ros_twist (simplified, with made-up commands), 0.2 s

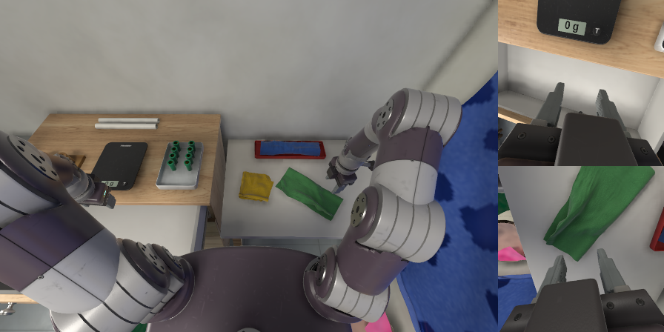R 411 -319 140, 6 -2 -100, 98 17 5, 52. L 271 431 275, 18 25 -95, 1 -97 -25, 53. Base. Head 0 55. Camera 13 0 827, 57 0 -82, 0 -100 0

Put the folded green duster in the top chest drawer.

right_twist: {linear: {x: 0.000, y: 0.000, z: 0.000}, angular: {x: 0.00, y: 0.00, z: 0.00}}
right_gripper: {position: 0.052}
left_twist: {linear: {x: 0.119, y: -0.181, z: 0.027}, angular: {x: -0.22, y: -0.04, z: -0.14}}
left_gripper: {position: 0.053}
cmd_vel: {linear: {x: 0.000, y: 0.000}, angular: {z: 0.00}}
head: {pan: 0.00, tilt: 0.00}
